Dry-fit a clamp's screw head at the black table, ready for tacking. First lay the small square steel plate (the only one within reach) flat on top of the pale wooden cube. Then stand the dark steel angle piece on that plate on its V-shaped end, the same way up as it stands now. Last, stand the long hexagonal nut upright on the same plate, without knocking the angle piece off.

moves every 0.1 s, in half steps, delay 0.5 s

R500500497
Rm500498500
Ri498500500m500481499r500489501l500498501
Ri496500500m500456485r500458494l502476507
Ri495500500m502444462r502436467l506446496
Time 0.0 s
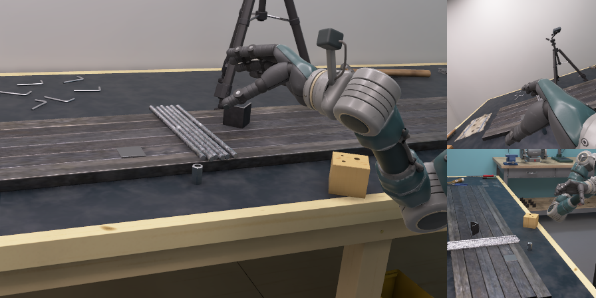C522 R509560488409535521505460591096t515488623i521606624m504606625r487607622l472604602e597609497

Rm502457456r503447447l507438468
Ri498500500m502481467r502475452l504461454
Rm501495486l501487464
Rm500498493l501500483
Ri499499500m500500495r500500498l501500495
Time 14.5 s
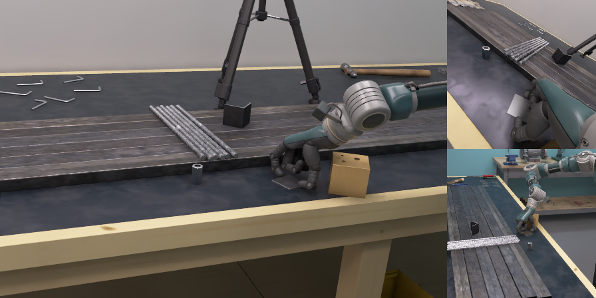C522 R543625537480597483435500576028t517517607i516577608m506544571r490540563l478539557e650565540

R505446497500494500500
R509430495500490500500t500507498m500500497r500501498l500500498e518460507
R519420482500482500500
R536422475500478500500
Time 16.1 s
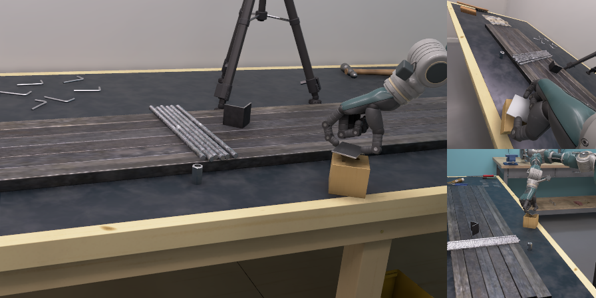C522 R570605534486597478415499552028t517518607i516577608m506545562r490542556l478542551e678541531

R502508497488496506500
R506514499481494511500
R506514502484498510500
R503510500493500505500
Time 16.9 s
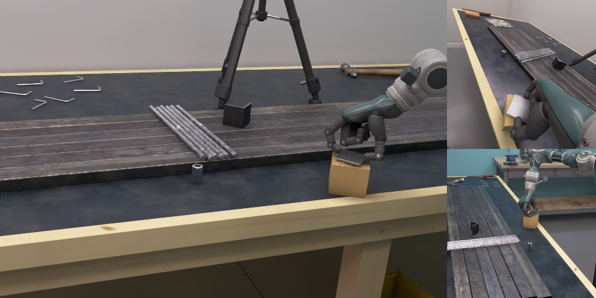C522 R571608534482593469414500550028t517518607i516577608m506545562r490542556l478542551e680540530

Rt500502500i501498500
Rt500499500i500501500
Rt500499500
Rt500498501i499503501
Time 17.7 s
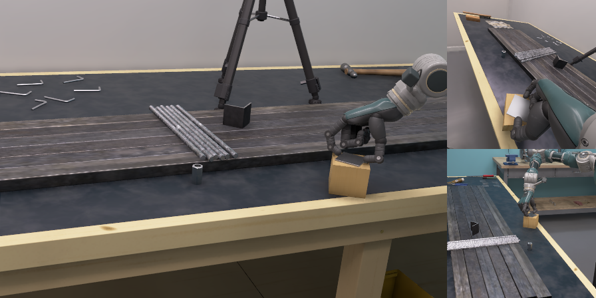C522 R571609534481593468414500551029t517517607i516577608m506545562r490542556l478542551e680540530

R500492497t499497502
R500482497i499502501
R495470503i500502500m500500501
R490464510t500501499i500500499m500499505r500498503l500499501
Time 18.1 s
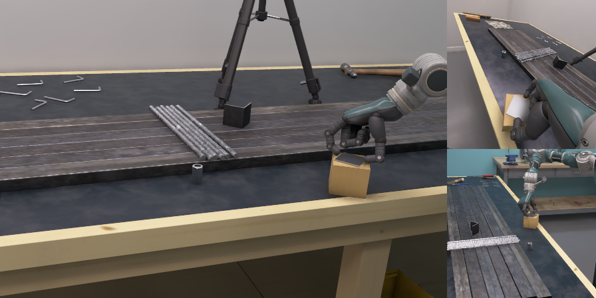C522 R571609534481593469414500551032t517515608i516579609m506545562r490542556l478542551e680540530

R486464514i500499499m500498507r500498506l501498505
R485468516m500499509r500499505l500498504
R490482510r500500503l501498506
R496492502m500501504r500500502
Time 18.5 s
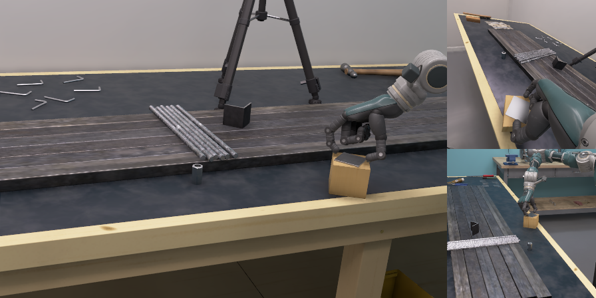C522 R571607534482593468414500551036t516512610i515581611m506545562r490542556l478542551e680540530

Rm500501502r500500502l501500504
R501498496r500500502l500500502
Rm500500501r500500502
Rt500499503i500503505m500499505
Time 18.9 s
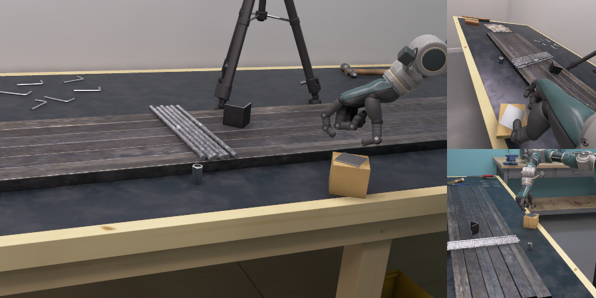C522 R568600538481593468414500551033t516513609i515580610m506543571r490541561l478540555e679540531

Rt503492510i502511512m499505523r500499501
Rt500484514i504520514m499528544r500499501
Rt497478510i505521508m500552544r500500501
Rt499483504i505510503m501553528r500500501
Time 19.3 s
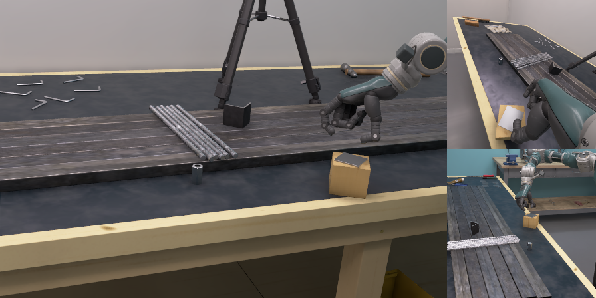C522 R568600538481593468414500551034t516513609i515580610m506544574r490541564l479539559e679540531

Rt500490500i505502501m502539508
Rt500496499i504502500m501519500
Rt499498500m500508500
hold
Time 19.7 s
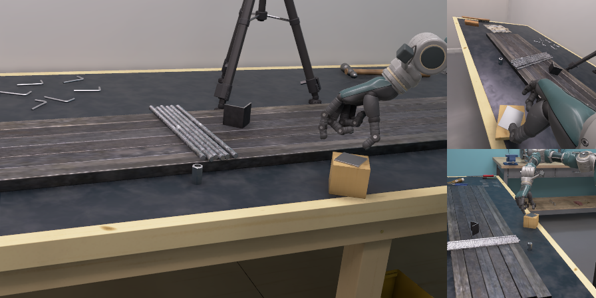C522 R568600538481593468414500551071t516498623i518601624m505567617r490540565l478539559e679540531

R492498507500502500500t500511501i500491501m500492500
R478498524499506502500t500517501i500485501m500488500
R464498538500516503500i500485501m500488500
R461498543499528504500t500512500i500488500m500488500
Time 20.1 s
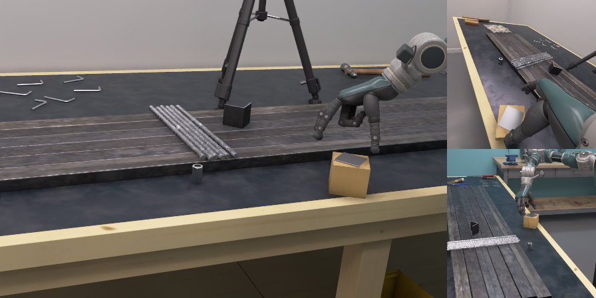C522 R568600538481593468414500551096t515489623i523605625m506605625r490540566l478539559e679540531

R462496544499536507500t500513500i500488500m500488500
R465496544499538507500t500514500i500489500m500488500
R464496543498538506500t500513500i500488500m500488500
R462496541498538506500t500510500i500488500m500488500
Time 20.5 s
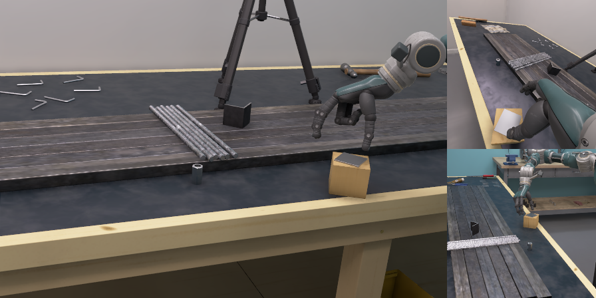C522 R566600541480593468415500553080t515500624i524594625m506597625r490540566l478539559e677541532

R464496543499540507500t500509500i500488500m500488500
R465498541499540507500t500508500i500494500m500488500e463518514
R465498541499538507500t500507500i500494500m500495500e460518514
R462496541498538506500t500502500m500495500
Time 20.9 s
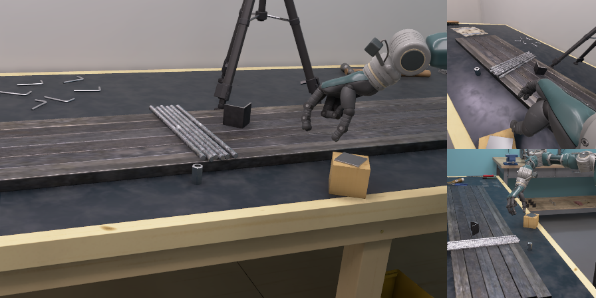C522 R557599551469591474431497572051t515515624i524580626m506583625r490540566l478539559e672545535

R462496541498538506500i500499500m500499500
R462496541498538506500t500503499i500497499m500496499
R463498540499538507500t500501500i500499500m500498500
R463496540499540507500t500502500i500498500m500498500
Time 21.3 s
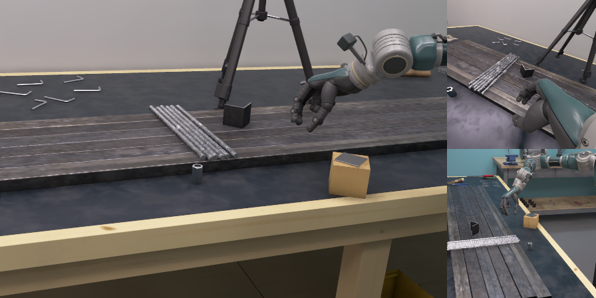C522 R549599561459589482453496588027t515526624i524568626m506568625r490540566l478539559e665550538

R463496540499540507500t501505499i499497499m500497499r500501498l501500499
R462496541498538506500t500500501i500501500m501500500r500500501l501500501
R462498541498538506500i500501500m500501500r500500501
R462496541499538504500t500498501l500500501e426514503
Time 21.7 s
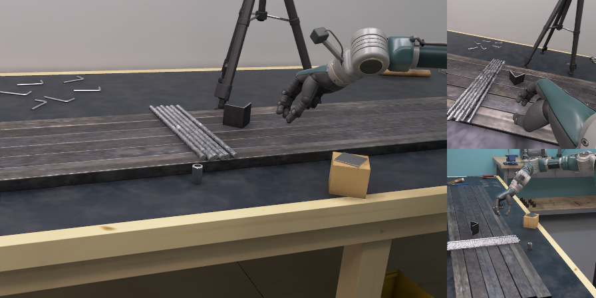C522 R541599570452587492478496597021t515529624i524564625m506565625r490540566l478539559e655555541

R460496540499538504500t500499500
R459494542499536507500
R462498538499530504500
R467496535500520503500
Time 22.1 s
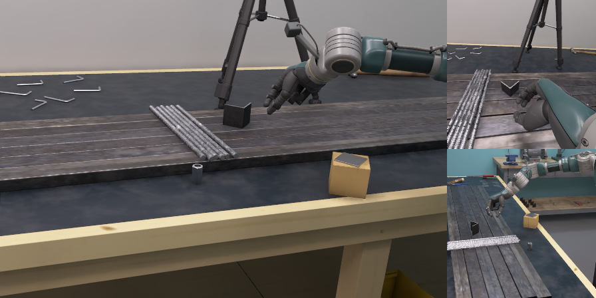C522 R534598580447585505505497600017t515531624i523563625m507563625r490540565l479539559e642561542

R476496527500510503500
R485496519
R494496508
hold
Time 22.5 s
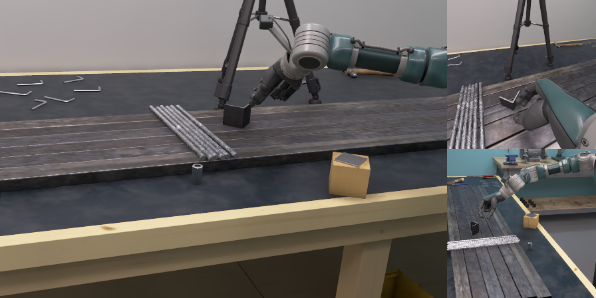C522 R525598589446583518530499595020t515529625i524564625m506565625r490540566l479539560e627564542

R500498497
hold
hold
R486510504500502500500
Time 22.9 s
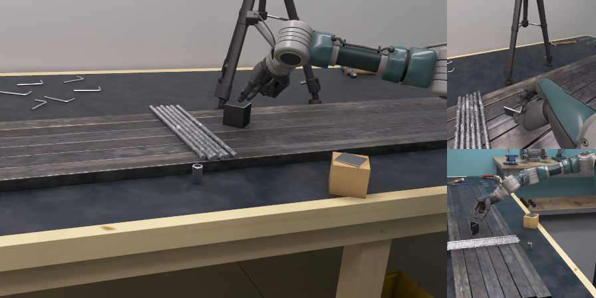C522 R521598595447582521537500593020t515529625i524564625m506565625r490540566l479539560e618564541

R471522510500504500500
R467534512500504500500
R475536508e465508490
R486534504e478506493
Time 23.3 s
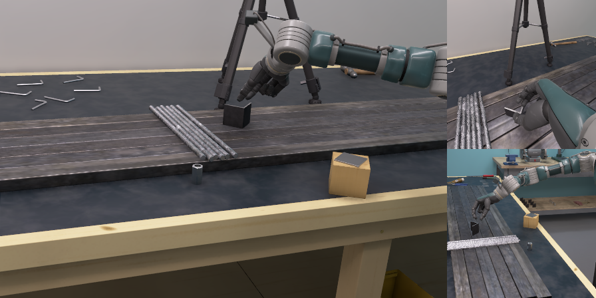C522 R521597595447582521537500593020t515529625i524564625m506565625r490540566l479539560e618564541

R493526502
R498516499
hold
hold
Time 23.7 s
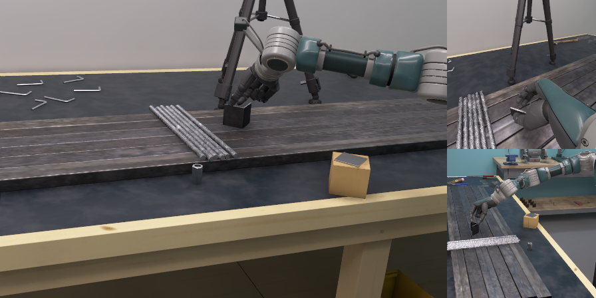C522 R515603597447582522538500592020t515529625i524564625m506565625r490540566l479539560e612566539

hold
Rt500506500i500496500m500495500
R500498497
Ri500495500
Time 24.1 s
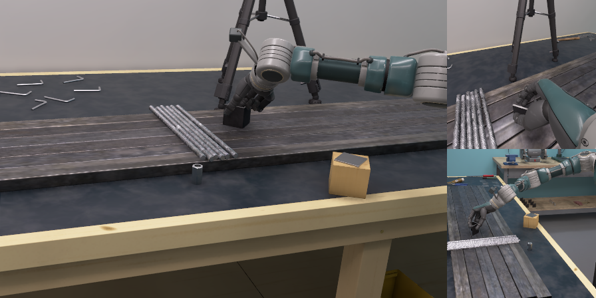C522 R514608598447582522539500592020t515529625i524564625m506565625r490540566l479539560e609567538

Rt500505500i500495500m500495500
Rt500505500i500495500m500495500
Rt500505500i500495500m500495500
Rt500505500i500495500m500495500
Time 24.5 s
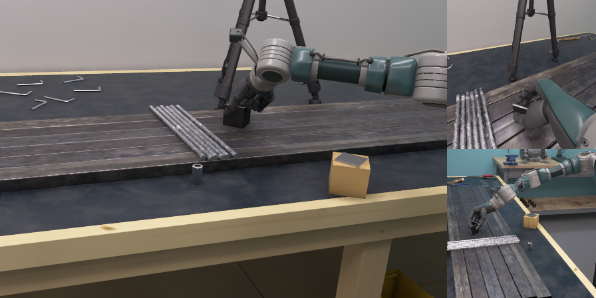C522 R514608598447582522539500592016t515531625i524562625m506563625r490540566l479539560e609567538

Ri500495500m500495500
Rt500505498i499498499m500499499
Rt501513495i498496498m500496497r500500498l500501498
Rt502521491i498493496m499493495r500500497l501500497
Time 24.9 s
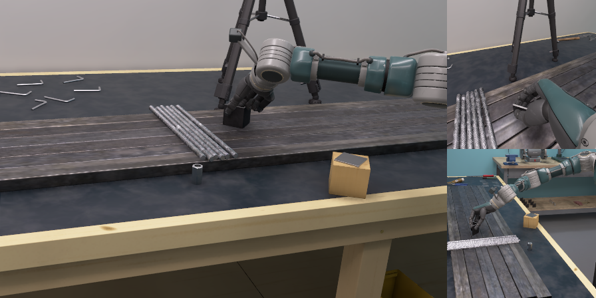C522 R514608598447582522539500592004t515538625i524556625m506556625r490540566l479539560e609567538

Rt502521491i498491496m499491495l501500497
Rt502520492i498490496r500500497l501500497
Rr500500497
Rl500500498
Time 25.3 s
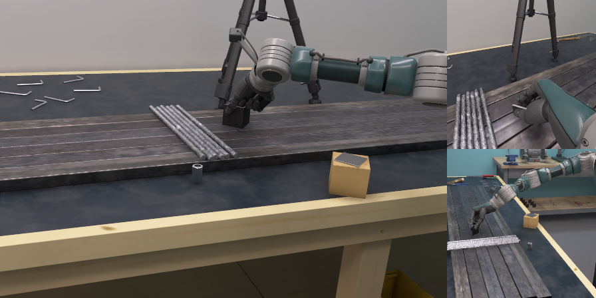C522 R514608598447582522539500592001t515539625i524554626m506554626r490540566l479539560e609567538

Rr500500497l500500498
hold
R504490495r500500497l500501498
R507474491
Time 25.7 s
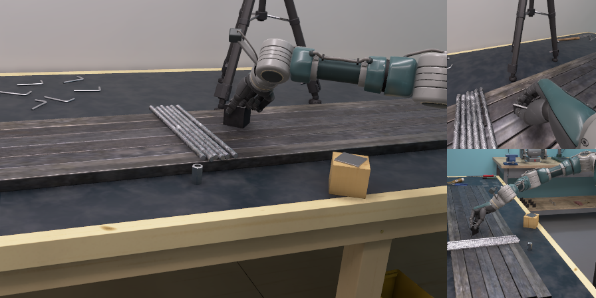C522 R514608598447582522539500592000t515541624i523554625m506555625r491540563l479539556e609567538

R516458480500498500500
R526446467503490500500t503519492r499501499l500501498
R539446457503480500500
R550454447503468500500
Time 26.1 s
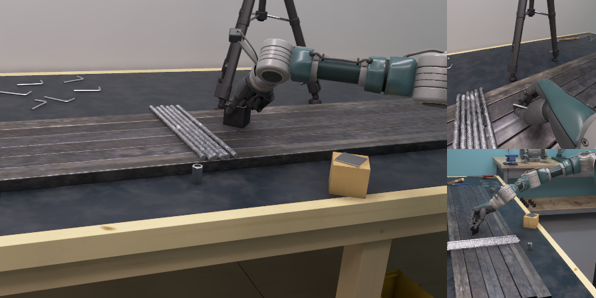C522 R514608598447582522539500592000t515541624i523554625m506555625r491540559l479539554e609567538

R556466440503462500500r500501499l500501499e601478514
R558474436504460498500e603476508
R558482434504458498500e601476501
R556488432503458500500r500502499e603472495
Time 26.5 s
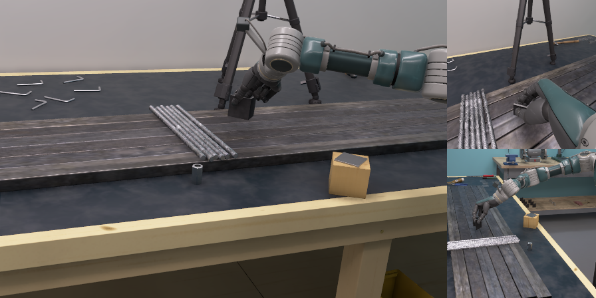C522 R518599594446582521535499594000t515541624i523554625m506555625r490540558l479541552e614565540

R558490434504458501500
R558492434504458501500
R558492434503458500500
R558490434503458500500
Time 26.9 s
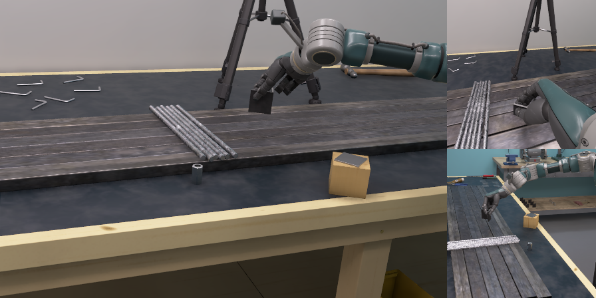C522 R529593582443582509510496599000t515541624i523554625m506555625r490541557l478542551e634561543

R558490434503460500500
R558492434504460501500
R557494435506458499500
R557492435504458498500
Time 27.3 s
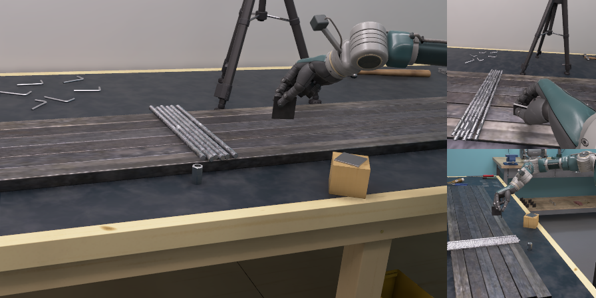C522 R540591568443582494481493598000t515541624i523554625m506555625r490543556l478542551e653555541

R558494434503458500500
R556496432503458500500
R555500434503460500500
R554506436503464500500
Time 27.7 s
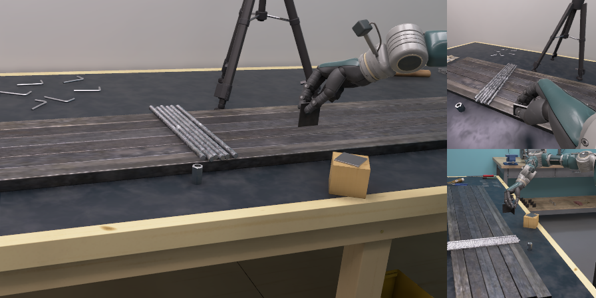C522 R552590555446582481454491589000t515541624i523554625m506555625r490543556l478542551e670547536

R546512442503472500500
R537516453502484501500
R525518466500492500500
R516514477
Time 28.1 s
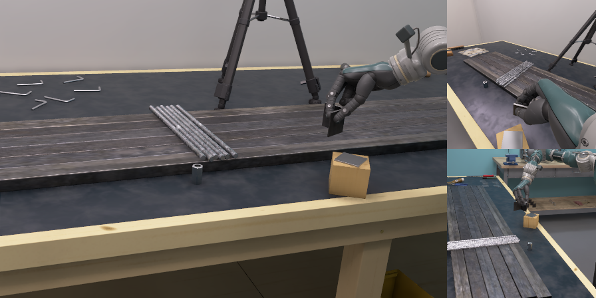C522 R564589541455583469431489571000t515541624i523554625m506555625r490543556l478542551e682537528

R506508487
hold
Rt502518493
hold
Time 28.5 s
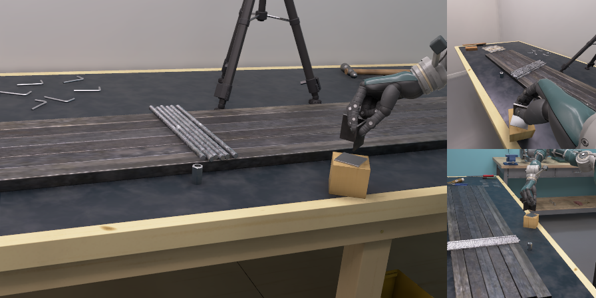C522 R573592531460584463420488559000t515541624i523554625m506555625r490543556l478542551e688529522

hold
hold
hold
R497500495
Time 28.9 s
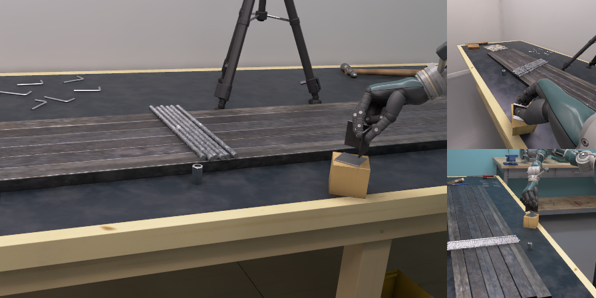C522 R575593529461584462420488558000t515541624i523554625m506555625r490543556l478542551e689527521

hold
hold
hold
R497506495
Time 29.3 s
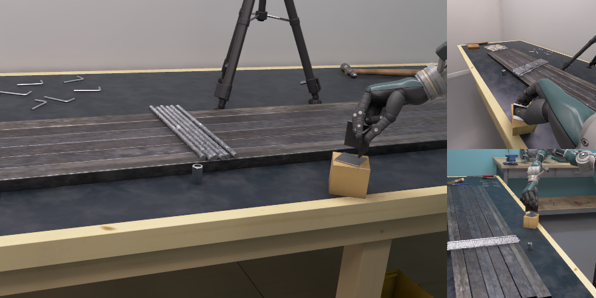C522 R575593529461584462420488558000t515541624i523554625m506555625r490543556l478542551e689527521

R495512493500498500500
R495514493
R497512495
R497510495500500500500
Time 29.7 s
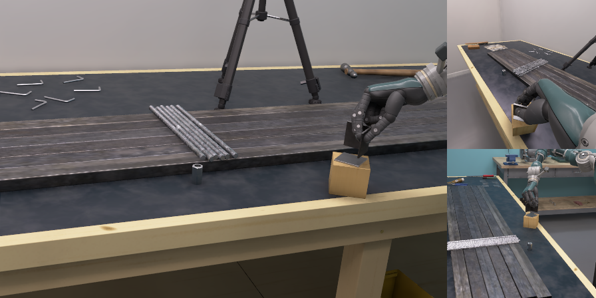C522 R575594529461584462420488558000t515541624i523554625m506555625r490543556l478542551e689528521

R498508496
hold
R498500496
hold
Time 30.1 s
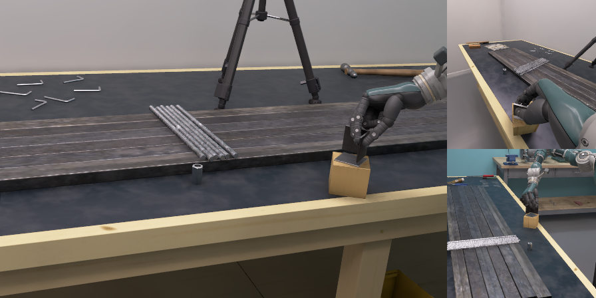C522 R574596529461584461419489557000t515541624i523554625m506555625r490543556l478542551e688529522

hold
Rt501514495i499492497m500493497
Rt500505499i500497499m500498499
Rt500499500i500501500m500501500
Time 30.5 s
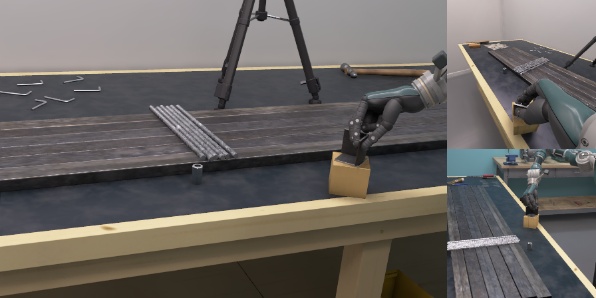C522 R574597529461584461419489557000t515541624i523554625m506555625r490543556l478542551e688529523

Rt500499500i499502500
Rt500498500i499502500m500502500
Rt500498500i500502500m500502500
Rt500494500i500505500m500506500r500499501l500499501
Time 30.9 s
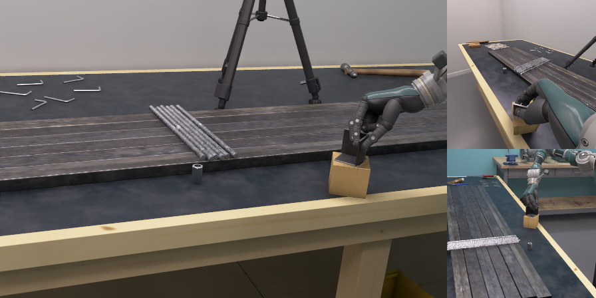C522 R574597529461584461419489557000t515541624i524554625m506555625r490543556l478542551e688529523

Rt500494500m500505500r500499502l501497503
Rm500503500r500498506l500499504
Rt500497500r500499504l500499503
R498496496r500498504l500499506
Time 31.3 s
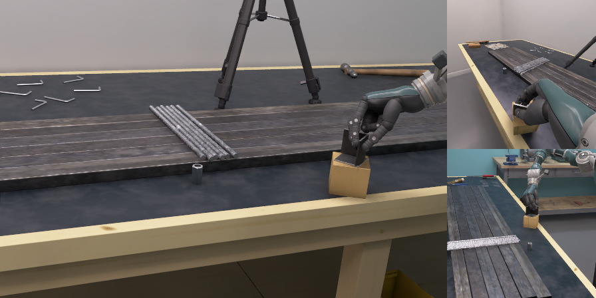C522 R574597529461584461419489557003t515539625i523557626m506557625r490543556l478542551e688529523

R498482496r500498503
R498464496r500498503e512498489
R501450498r500500502
R504446498r500500502
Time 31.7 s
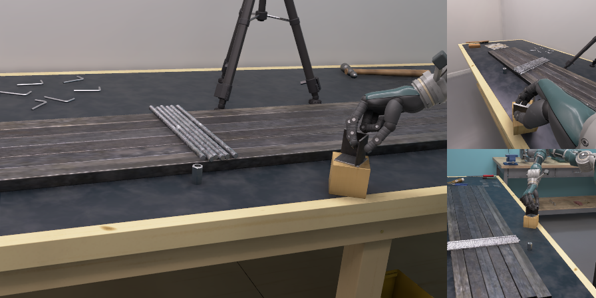C522 R574597529461584461419489557014t515533625i523561626m506562625r490541561l478540554e688529523

R504464498r500501501l501500501
R500484497r500501501
Rr500501501
hold
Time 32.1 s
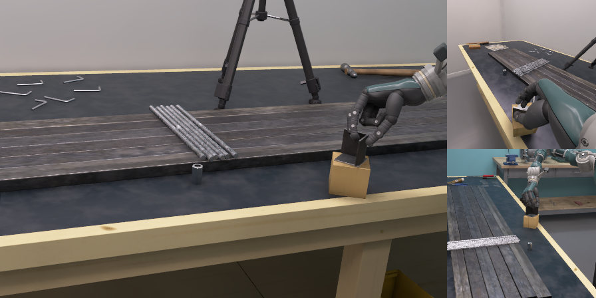C522 R574593529461584461419489558015t515532625i523561626m506562625r490539564l478539559e689529522

hold
Rt500495501i500507502m500497497
Rt500482503i499521503m499486485
Rt500467501i498535501m499482468
